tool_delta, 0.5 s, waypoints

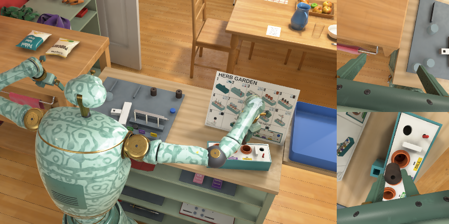R 382 1237 1057, -2 100 1, 45 2 -89, 35. L -567 1164 1315, 14 90 42, 95 0 -31, 110. Base. Camera 1391, 1 72 70, 100 -2 0

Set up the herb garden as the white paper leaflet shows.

R511522516500501500494 L500500500 B500500500
